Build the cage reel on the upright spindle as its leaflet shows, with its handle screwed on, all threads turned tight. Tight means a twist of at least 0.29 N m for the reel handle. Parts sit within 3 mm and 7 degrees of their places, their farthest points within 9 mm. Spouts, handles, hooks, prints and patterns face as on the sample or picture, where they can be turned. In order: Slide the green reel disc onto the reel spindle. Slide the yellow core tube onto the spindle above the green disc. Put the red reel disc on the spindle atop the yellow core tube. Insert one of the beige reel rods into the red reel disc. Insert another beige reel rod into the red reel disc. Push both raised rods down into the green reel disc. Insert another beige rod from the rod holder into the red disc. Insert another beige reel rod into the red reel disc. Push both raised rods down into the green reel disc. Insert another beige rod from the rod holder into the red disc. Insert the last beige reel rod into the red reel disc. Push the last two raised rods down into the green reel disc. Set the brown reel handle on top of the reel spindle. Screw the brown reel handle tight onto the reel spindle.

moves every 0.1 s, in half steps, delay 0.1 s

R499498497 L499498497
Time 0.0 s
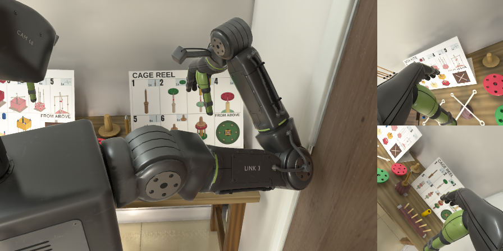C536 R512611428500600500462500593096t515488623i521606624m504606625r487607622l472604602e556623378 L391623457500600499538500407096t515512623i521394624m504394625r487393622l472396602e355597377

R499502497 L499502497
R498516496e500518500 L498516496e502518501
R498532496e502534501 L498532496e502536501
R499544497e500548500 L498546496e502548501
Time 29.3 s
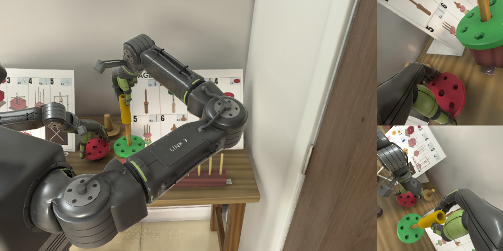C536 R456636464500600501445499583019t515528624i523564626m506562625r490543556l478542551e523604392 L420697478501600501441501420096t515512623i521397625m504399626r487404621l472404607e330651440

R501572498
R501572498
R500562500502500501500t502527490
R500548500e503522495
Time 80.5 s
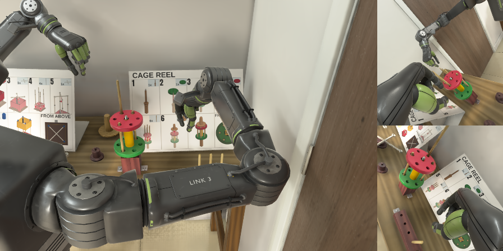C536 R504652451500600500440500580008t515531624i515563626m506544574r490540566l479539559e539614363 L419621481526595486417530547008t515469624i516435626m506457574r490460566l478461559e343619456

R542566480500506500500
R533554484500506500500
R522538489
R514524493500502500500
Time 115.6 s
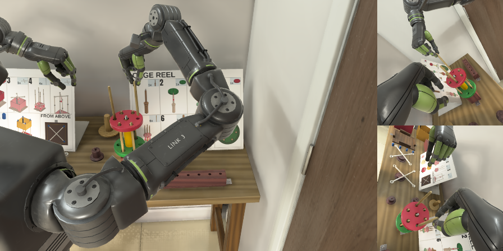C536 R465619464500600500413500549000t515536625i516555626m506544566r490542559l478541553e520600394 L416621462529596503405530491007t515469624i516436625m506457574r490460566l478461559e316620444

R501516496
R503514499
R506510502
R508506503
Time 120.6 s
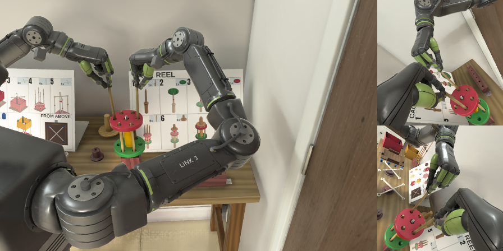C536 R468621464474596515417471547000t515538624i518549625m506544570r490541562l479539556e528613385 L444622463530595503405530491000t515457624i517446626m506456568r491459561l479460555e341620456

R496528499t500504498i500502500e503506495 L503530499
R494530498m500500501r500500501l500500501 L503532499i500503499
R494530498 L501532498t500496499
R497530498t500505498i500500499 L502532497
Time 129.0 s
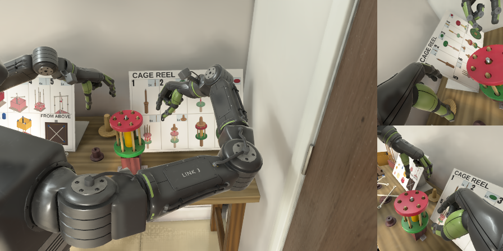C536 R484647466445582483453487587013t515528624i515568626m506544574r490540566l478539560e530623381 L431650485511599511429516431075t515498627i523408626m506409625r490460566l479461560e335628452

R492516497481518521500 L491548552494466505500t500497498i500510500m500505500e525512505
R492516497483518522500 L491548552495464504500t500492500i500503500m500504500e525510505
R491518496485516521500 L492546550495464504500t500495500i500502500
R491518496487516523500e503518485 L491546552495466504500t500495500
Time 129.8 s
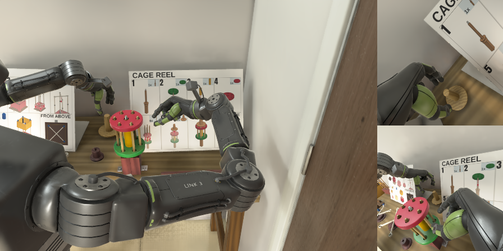C536 R479655465417554485481497598013t515528624i515568626m506544574r490540566l478539560e532633374 L426672508501600503473503404047t515484624i523422625m506422625r490460565l479461559e347635454

R491516496493514524500 L493528532497478501500r500500501l500500501
R491514496495512521500 L495518521497486501500
R492510497496510517500 L497510512500492500500
R495506497498508511500 L497502505500496500500
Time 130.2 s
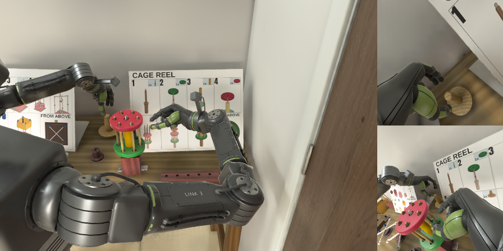C536 R477658465408538492491500600013t515528624i515568626m506544574r490540566l478539560e531639370 L425678515500600500487500401053t515487624i523419626m506419625r490460566l479461560e353637454

R497504498498504506500 L498500499500498500500
hold
hold
hold
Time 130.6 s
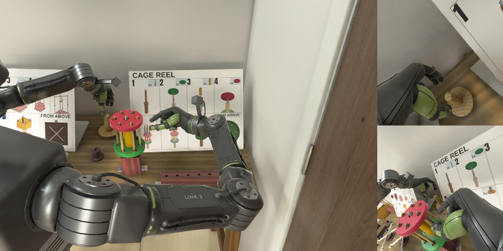C536 R477659465406534494494501600013t515528624i515568626m506544574r490540566l478539560e531641369 L425679515500600500489500401054t515488624i523419626m506418625r490460566l479461560e354637454

L498504499
L497514498
L496530495
L495542494
L496550495
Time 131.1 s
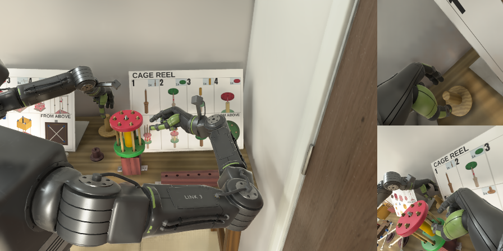C536 R477659465406534494494501600013t515528624i515568626m506544574r490540566l478539560e531641369 L425683515500600500489500401054t515488624i524419626m506418625r490460566l479461560e354639453

L496552495t500493500i500506500m500506500
L498544496t500487500i500512500m500512500e503514495
L498534499t500487500i500512500m500512500e505508496
L500522500t500489500i500512500m500512500
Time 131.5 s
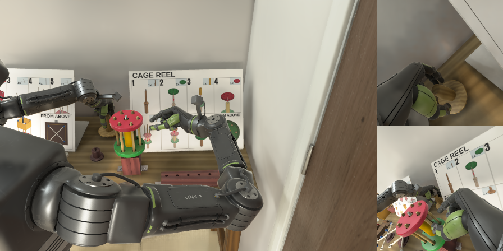C536 R477659465406534494494501600013t515528624i515568626m506544574r490540566l478539560e531641369 L424694514500600500489500401043t515482624i524425626m506424625r490460566l479461560e354643452

L499512497t500495500i500506500m500505500
Li500505500m500505500
L497500498t501493498i499505498m500502499
Lt502477492i498512496m500510496r500500497l500500498
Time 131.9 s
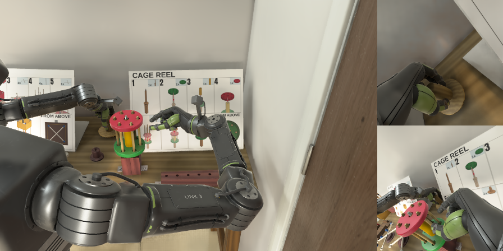C536 R477659465406534494494501600013t515528624i515568626m506544574r490540566l478539560e531641369 L424697514500600500489500401025t515474625i524434626m506434625r490460566l479461560e354644451

L498500499t504464484i497518493m500515492l501500497
Lt504466486r500500497
Lt504466486i498519493m499516493r500500497l501499497
L498494499t504468487m499516494r500500497
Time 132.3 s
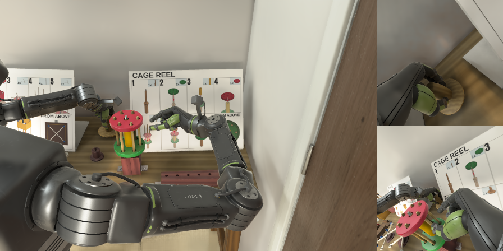C536 R477659465406534494494501600013t515528624i515568626m506544574r490540566l478539560e531641369 L424698514500600500489500401021t515471624i523435625m506435624r490460563l479461557e354644451

L498488499t503470488i498517494m499514494r500500497l500500498
L499472497500498500500t503473490i497515495m500513495r500500497l500500498
L501456496500496500500t502476492i497513496m500511496l500500498
L503440488500490500500t502478492i498512496m500510496r500499497l500499498
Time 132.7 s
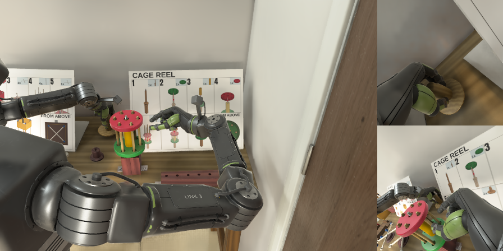C536 R477659465406534494494501600013t515528624i515568626m506544574r490540566l478539560e531641369 L424695514500600500489500401021t515472624i524435625m506435625r491460560l479460554e354643451

L509426480500482500500t502480494i498512497l500499498
L514416473500474500500t502481494m500509497
L515412467500470500500t502482495i498511497r499499499l500499499e533466515
L518408464500466500500m500508497l500499499e540460515
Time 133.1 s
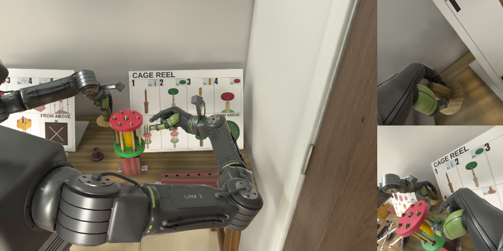C536 R477659465406534494494501600013t515528624i515568626m506544574r490540566l478539560e531641369 L426680510500600500502500400022t515472624i524435626m506435625r491459557l479459552e356639453

L518406464500464500500t501483495i499510497r499499499
L518406464500464500500r500498499
L518410464499466502500t501482495
L520414460499466502500t502481494i498510497e550432508
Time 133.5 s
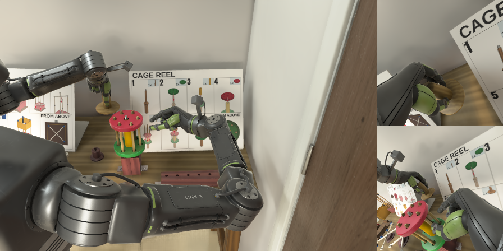C536 R477659465406534494494501600013t515528624i515568626m506544574r490540566l478539560e531641369 L430660503500600501528500404022t515473624i524435626m506435625r490458556l478458551e366631456

L524422454500466500500i498511497e537384510
Re498502503 L525430449500466500500e534362504
L524442444498464499500t502480494m499509497e540372488
L527456439498466499500e552390477
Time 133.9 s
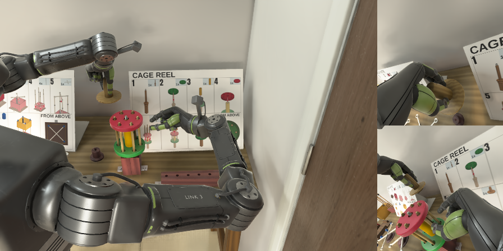C536 R477659465406534494494501600013t515528624i515568626m506544574r490540566l478539560e531641369 L436643493500600501552501415022t515472624i524435626m506435625r490457556l478458551e375609458

L531468434499466502500e556412468
L531480437500470500500e556436468
L527490443498476499500e546456471
L518496456498482499500e535472478
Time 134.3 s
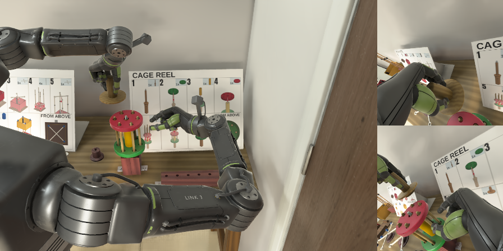C536 R477659465406534494494500600013t515528624i515568626m506544574r490540566l478539560e531642369 L443636480500600501572501430022t515472624i524435626m505435625r490457556l478458551e386589452

L510498471498488499500t502481495m500508497e525486485
L506498485e516494491
L502498494500498500500
Lt502482495i498510497
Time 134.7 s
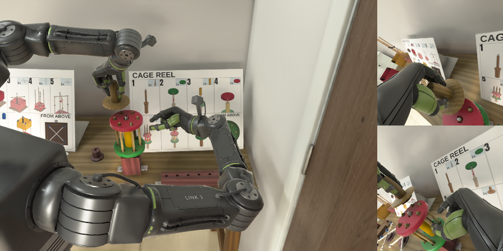C536 R477659465406534494494500600013t515528624i515568626m506544574r490540566l478539560e531642369 L447636473500600500578500438022t515472624i524436626m506435625r490457556l478458551e391584448

Lt502483495m500507497
L496498499t502484495i498509497
L498498496
L504498491e509494494
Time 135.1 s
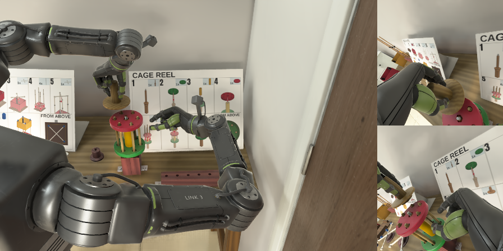C536 R477659465406534494494500600013t515528624i515568626m506544574r490540566l478539560e531642369 L447636473500600500579500438022t515473624i524435626m506435625r490457556l478458551e391585448

L511498481t502481494i498510497e517492490
L520498470t502479493i498512496m500509496e523496487
L526500465t502478492
L526500465t502477492i498513496
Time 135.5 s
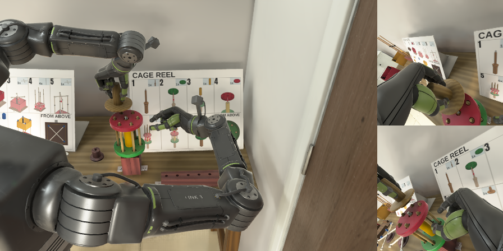C536 R477659465406534494494501600013t515528624i515568626m506544574r490540566l478539560e531642369 L450636469500600500578500438022t516472624i523435626m506435625r490457556l478458551e394583446

L519506472m500510496
L508510484t502475492i498514496
L501512491t502476492
L498510496
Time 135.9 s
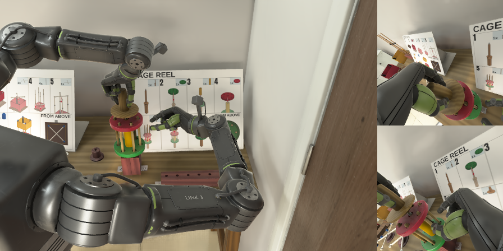C536 R477659465406534494494500600013t515528624i515568626m506544574r490540566l478539560e531642369 L455638463500600500578500438022t516472624i523435626m506435625r490457556l478458551e399585444

L497508498t501478493i498513496m500509497
L497504498t501479494i498512496
Lt501481494m500508497
L497498498i499511497
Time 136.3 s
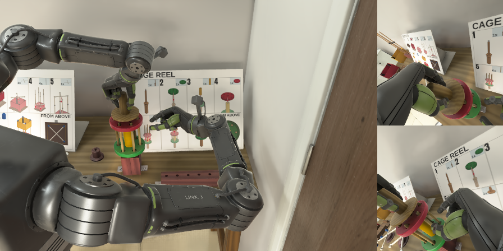C536 R477659465406534494494501600013t515528624i515568626m506544574r490540566l478539560e531642369 L455640463500600500578500438022t515472624i523435626m506435625r490457556l478458551e399586445

Lt501482495i499510497m500507497
hold
L498498499
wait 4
L494498498
hold
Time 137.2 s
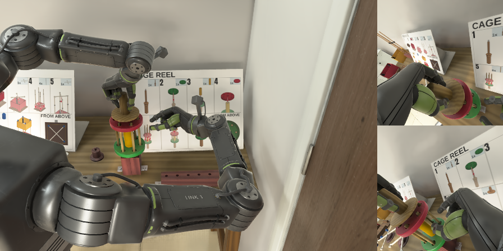C536 R477659465406534494494501600013t515528624i515568626m506544574r490540566l478539560e531642369 L455640463500600500579500438022t515473624i524436626m506435625r490457556l478458551e400586444

hold
hold
L498498499500548500500e472476505
L498500499500594500500e439452512
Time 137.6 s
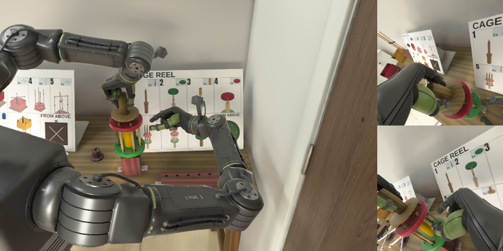C536 R477659465406534494494501600013t515528624i515568626m506544574r490540566l478539560e531642369 L455640463500600500575500434022t515473624i524436626m506435625r490457556l478458551e399586445

L494500498499608502500t501481494i498511496
L495500497499608502500
L497500498498610499500
R498498499 L497500498498610499500t501477493i498513496m500509497
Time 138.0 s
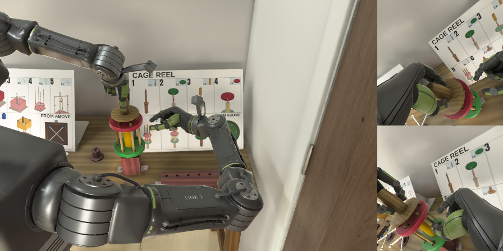C536 R477659465406534494494500600013t515528624i515568626m506544574r490540566l478539560e531641369 L455640463500600500503500400022t516472624i524435625m506435625r490457556l478458551e383579449

L497500498500610500500t502475491i498514495m500511496
L497500498500608500500t502474491i498515495e414536519
L497500498498600499500
L498500499497594501500t501475491
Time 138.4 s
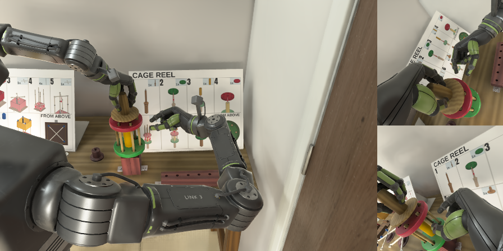C536 R477659465406534494494501600013t515528624i515568626m506544574r490540566l478539560e531642369 L455640463500600500429500430022t516472624i524435625m506435625r490457556l478458551e363585454

L498500499497588501500
L498500499498584499500t501477492i498513496m500510496
L498498499500582500500e508562513
L498498499500588500500t501479493m500509497e531588514
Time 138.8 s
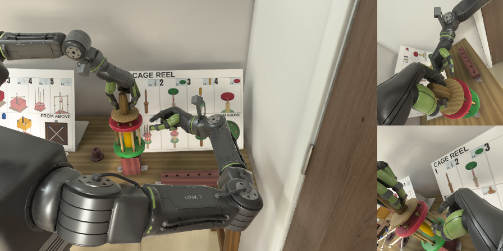C536 R477659465406534494494501600013t515528624i515568626m506544574r490540566l478539560e531642369 L455640463500600500401500488022t515472624i524435625m506435625r490457556l478458551e355595457

L498498499500594500500i498512496e556592509
Re501498503 L498498499500600500500
L498498499500606500500t501480494
L498496499501584498500
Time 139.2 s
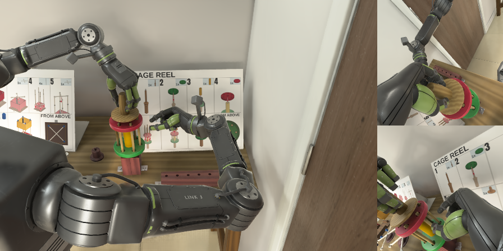C536 R477658465406534494494501600013t515528624i515568626m506544574r490540566l478539560e531642369 L455640463500600499417500556022t515472624i523435625m506435625r490457556l478458551e365610459

L498496496501542498500
hold
hold
hold
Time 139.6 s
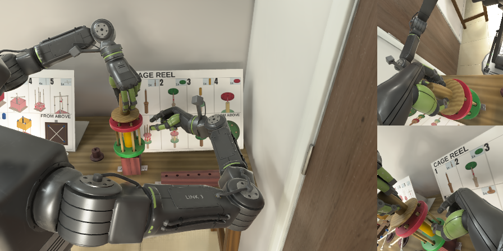C536 R477659465406534494494500600013t515528624i515568626m506544574r490540566l478539560e531641368 L455640463501600500437501577022t515473624i523436625m506435625r490457556l478458551e375611458

hold
L499496502t500489498i499506499m500504499
L498498503500492500500t501500500i500501500m500501500
L497498501502452501500t500502500i500498500m500498500
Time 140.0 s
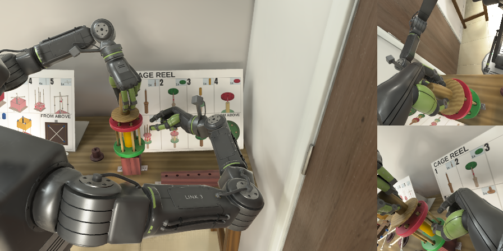C536 R477659465406534494494500600013t515528624i515568626m506544574r490540566l478539560e531641368 L455640463500600500436500577023t515473624i523435626m506435625r490457556l478458551e375611458

L496498499502412501500t500504500i500496500m500496500
L494498498501400498500t500505500i500493500m500493500r500501502l500501501
L497498498499402497500i500494500m500493500r500503503l501503503
L499498497499404497500t500502500m500496500r500502506l500502505
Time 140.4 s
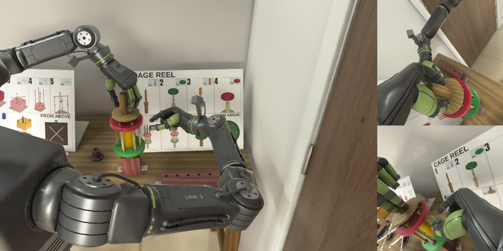C536 R477658465406534494494500600013t515528624i515568626m506544574r490540566l478539560e531641368 L455640463499600501403499525033t515478625i524430626m506429625r490458557l478459551e363610459

L499500497501406498500i500499500m500499500r500501504
L498498499500408500500l500500502
L500498500498406499500r500500502l501500502
L500498500499402497500
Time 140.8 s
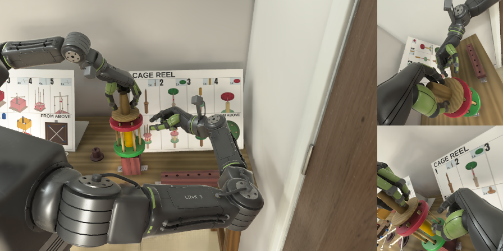C536 R477659465406534494494500600013t515528624i515568626m506544574r490540566l478539560e531641369 L455640463499600500410499457037t515479625i524428626m506427625r490459561l478461556e357604458

L498498499501396498500r500500502
L498496499500392500500t500494500i500506500m501505500r500500504l500500503
L500496500500390500500
L499498497500390500500i500506500m500505500e597460474
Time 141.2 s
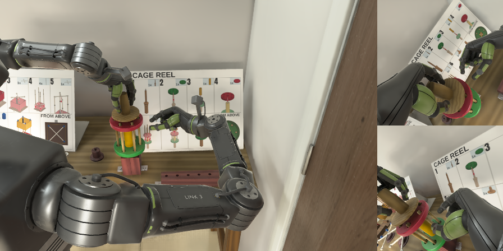C536 R477659465406534494494501600013t515528624i515568626m506544574r490540566l478539560e531641369 L455640463500600500467500405031t515477625i524431626m506429625r490460565l479461559e369598457

L498500496500390500500i500504500m500505500e596428459
L496496499502404501500t502486496i499507498m499506498r500500498l500500499e581434456
L496496499502480501500t503472490i498514495m499512495r500500497l501500497e517464482
L496498499500564500500t505467487i498515494m499513494
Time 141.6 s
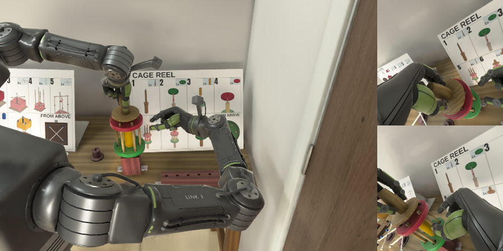C536 R478659465406534494494500600013t515528624i515568626m506544574r490540566l478539560e531641369 L455640463500600500536500407023t514473624i524434626m506434625r490459565l478461559e388586450

L493496500498604499500t503473490i498514495m500511495r500500497l501499497e410500526
L496496499498610499500i498516495m500512495r500500497l501500497
L498496499500612500500t502475492i498515496m500511496
L499496497500610500500t502478492i498514496m500509496r500500497l500500498e414534516
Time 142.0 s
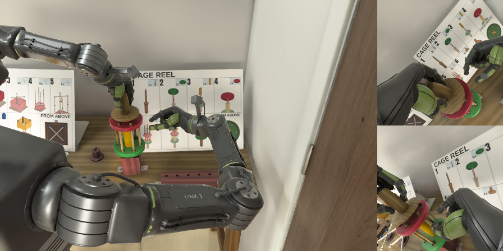C536 R477658465406534494493500600013t515528624i515568626m506544574r490540566l478539560e531641369 L455641463500600500463500407021t515471624i524434625m506435624r490460562l479461555e372586454

L499496497500602500500t501480494i498511497m500508497l500500498
L499496497500594500500t501484495i498510497m500506498r500500497l500500498
L499496497498590499500t501486496i498509498m500505498l500499498
L497496498498586499500t500487497i498508498r499499498
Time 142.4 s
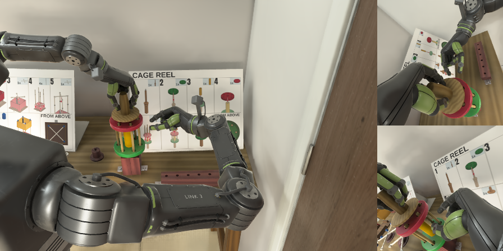C536 R477659465406534494494501600013t515528624i515568626m506544574r490540566l478539560e531641369 L455640463499600500409499458022t515472624i524434625m506435625r491460559l479461553e357593457

L498496499498586499500t500488497m501504499
L499496497500590500500l500499499e529560507
L499496497501594498500t500488497i499508498r500499499e556572507
L497496498500600500500t500494499i500504499m500502499
